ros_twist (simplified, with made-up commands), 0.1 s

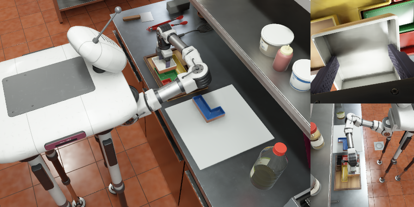R 578 327 96, -1 -1 -100, -1 -100 1, 82. Base. Camera 41 -814 1352, 24 56 -79, 92 -40 -1

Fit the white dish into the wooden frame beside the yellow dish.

twist: {linear: {x: 0.010, y: 0.237, z: -0.044}, angular: {x: 0.00, y: 0.00, z: 0.00}}
gripper: {position: 0.089}
cmd_vel: {linear: {x: 0.000, y: 0.000}, angular: {z: 0.00}}
